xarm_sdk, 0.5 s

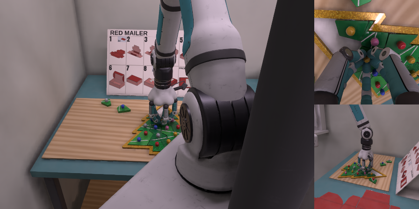R 402 -304 813, 0 0 -100, -26 96 0, 13, tips 0 -14 147, 14 -4 147, 8 12 147, -9 11 147, -14 -4 147. Base. Camera -73 354 1412, 51 -67 -55, -80 -60 0
arm.set_servo_cartesian([402.5, -304.2, 813.5, 179.9, 0.1, -164.7])
arm.set_gripper_position(69)
arm.move_thumb(0.0, -14.3, 146.8)
arm.move_index(13.7, -4.1, 146.9)
arm.move_middle(7.8, 12.1, 146.9)
arm.move_ring(-8.9, 11.4, 147.0)
arm.move_little(-13.6, -3.9, 147.0)
base.move(0.0, 0.0, 0.0)

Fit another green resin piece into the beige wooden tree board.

arm.set_servo_cartesian([403.7, -304.3, 837.6, 179.8, 0.1, -165.2])
arm.set_gripper_position(105)
arm.move_thumb(0.0, -17.3, 146.8)
arm.move_index(16.7, -5.2, 146.9)
arm.move_middle(10.2, 15.4, 146.9)
arm.move_ring(-10.9, 14.4, 147.0)
arm.move_little(-16.5, -5.7, 146.9)
base.move(0.0, -0.1, 0.0)
